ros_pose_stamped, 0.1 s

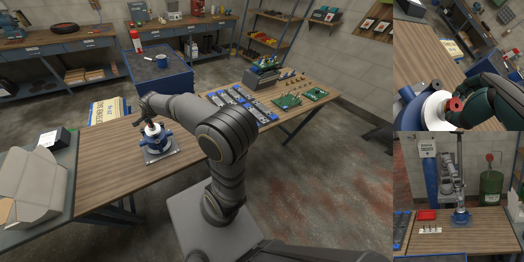R 492 136 182, -2 0 -100, 98 19 -2, 23, tips 12 22 104, 20 57 104, 5 58 105. Base. Camera 6 125 659, 56 -28 -78, -45 -89 0
pose: {position: {x: 0.4915, y: 0.1365, z: 0.1822}, orientation: {x: -0.636, y: -0.772, z: 0.009, w: 0.008}}
gripper: {position: 0.0228}
thumb: {thumb_x: 0.0116, thumb_y: 0.0223, thumb_z: 0.1041}
index: {index_x: 0.0198, index_y: 0.0571, index_z: 0.1037}
middle: {middle_x: 0.0054, middle_y: 0.0583, middle_z: 0.1048}
base: {forward: 0.0000, left: 0.0000, turn_left: 0.000}

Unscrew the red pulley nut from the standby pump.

pose: {position: {x: 0.4950, y: 0.1348, z: 0.1832}, orientation: {x: -0.452, y: -0.892, z: 0.003, w: 0.002}}
gripper: {position: 0.0076}
thumb: {thumb_x: 0.0105, thumb_y: 0.0383, thumb_z: 0.0992}
index: {index_x: 0.0198, index_y: 0.0569, index_z: 0.1047}
middle: {middle_x: 0.0051, middle_y: 0.0497, middle_z: 0.1020}
